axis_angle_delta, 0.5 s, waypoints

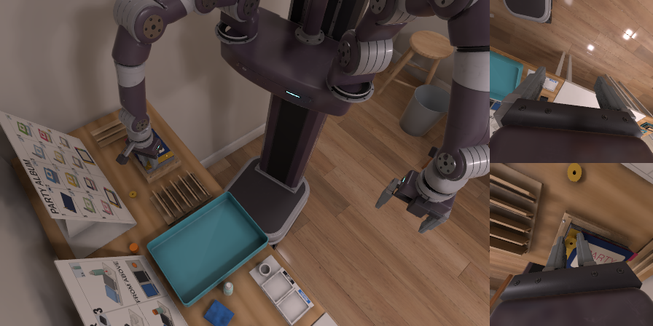R 449 -250 868, 0 0 -100, 29 -96 0, 23. L 302 453 1110, 0 0 -100, 0 100 0, 94. Base. Camera 778 296 1765, -48 -27 -83, -56 82 6

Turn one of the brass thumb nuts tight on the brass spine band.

right position: 0.0 0.0 -0.2; rotation: -0.01 0.03 1.00 3.0; gripper: 3.8
left position: 0.0 0.0 0.0
base: 0.0 0.0 0.0
